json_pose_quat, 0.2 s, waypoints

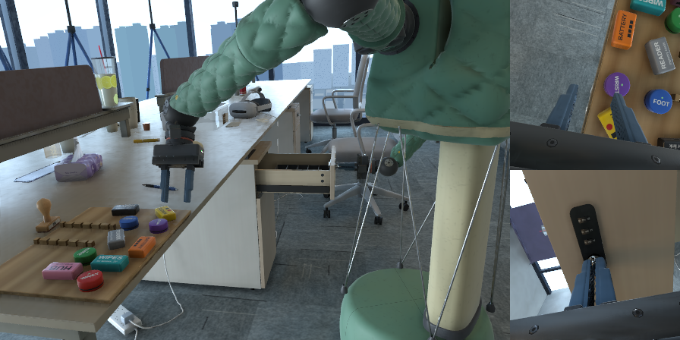R 450 -250 605, 87 49 0, 0 0 -100, 4. L 291 795 827, -26 41 -88, 85 53 0, 44. Base. Camera -412 1295 1140, 64 -71 -29, -75 -66 -5
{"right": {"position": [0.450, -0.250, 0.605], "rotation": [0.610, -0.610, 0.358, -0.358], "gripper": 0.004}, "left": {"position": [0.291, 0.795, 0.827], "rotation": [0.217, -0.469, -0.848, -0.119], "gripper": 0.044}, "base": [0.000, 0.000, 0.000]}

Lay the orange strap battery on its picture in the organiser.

{"right": {"position": [0.449, -0.250, 0.605], "rotation": [0.610, -0.609, 0.358, -0.358], "gripper": 0.000}, "left": {"position": [0.274, 0.860, 0.825], "rotation": [0.234, -0.467, -0.843, -0.128]}}
